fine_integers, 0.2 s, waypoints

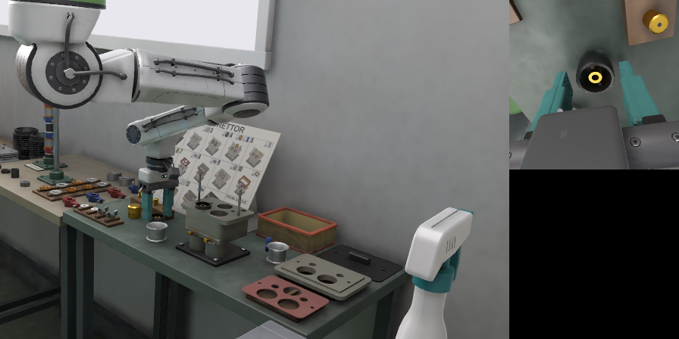R 742 243 839, 0 0 -100, 100 -8 0, 52. Base. Camera -104 -782 1306, 75 62 -24, 65 -75 8
74168,24287,83944,23116,21260,-50,5246,0,0,0

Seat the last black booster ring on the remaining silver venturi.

74212,24281,83690,23134,21244,-43,5246,-2,-2,1
